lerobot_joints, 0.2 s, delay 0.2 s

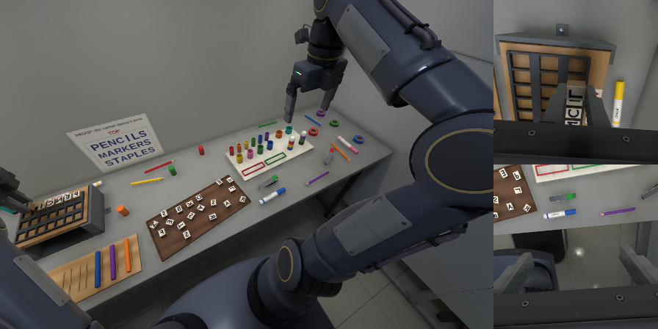R joints 27 -4 23 73 -19 107 -11, 336 -364 377, 0 0 -100, 0 -100 0, 110. L joints 8 51 -30 38 5 86 64, 599 450 134, 0 0 -100, 100 0 0, 23. Torso joints 438. Base. Camera 41 -36 648, 58 -30 -76, -46 -89 0
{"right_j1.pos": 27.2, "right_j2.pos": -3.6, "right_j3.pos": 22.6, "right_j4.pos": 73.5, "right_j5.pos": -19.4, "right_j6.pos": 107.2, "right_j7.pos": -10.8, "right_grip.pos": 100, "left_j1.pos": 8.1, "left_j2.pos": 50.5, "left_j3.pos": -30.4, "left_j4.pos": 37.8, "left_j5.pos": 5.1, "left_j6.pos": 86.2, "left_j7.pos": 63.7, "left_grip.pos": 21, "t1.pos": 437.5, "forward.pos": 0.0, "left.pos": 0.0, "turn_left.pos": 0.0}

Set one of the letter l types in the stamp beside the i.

{"right_j1.pos": 27.2, "right_j2.pos": -3.6, "right_j3.pos": 22.6, "right_j4.pos": 73.5, "right_j5.pos": -19.4, "right_j6.pos": 107.2, "right_j7.pos": -10.8, "right_grip.pos": 100, "left_j1.pos": 8.3, "left_j2.pos": 51.2, "left_j3.pos": -30.2, "left_j4.pos": 41.4, "left_j5.pos": 5.2, "left_j6.pos": 82.0, "left_j7.pos": 63.5, "left_grip.pos": 0, "t1.pos": 437.5, "forward.pos": -0.1, "left.pos": 0.1, "turn_left.pos": 0.0}
